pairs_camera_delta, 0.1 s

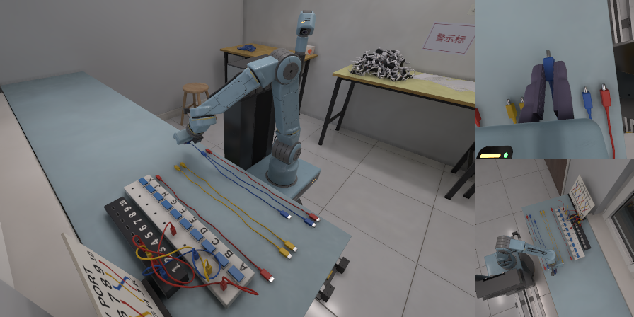R -208 -77 909, -46 36 81, 72 -39 58, 11. Base. Camera 555, 2 -80 -60

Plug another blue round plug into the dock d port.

position x=-1 y=+6 z=-32 rotation rx=-7.2 ry=+4.7 rz=+1.8 grip=-6
